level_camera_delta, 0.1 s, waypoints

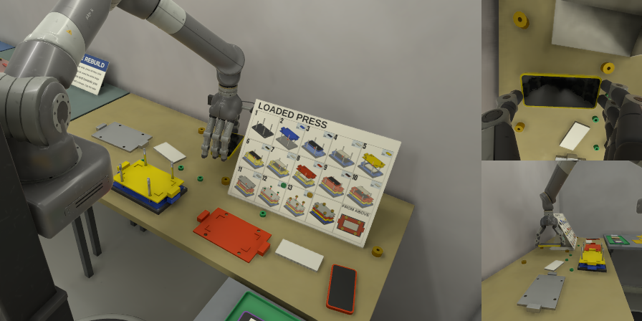R -2 712 1099, 0 100 0, -37 0 -93, 141, tips 0 -86 176, 30 79 178, 0 79 178, -30 95 176. Base. Camera 794, 4 58 81, 100 -7 0

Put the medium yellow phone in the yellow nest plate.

R472491481499482501485t500516504i500489502m500489502r500500500 B501500500
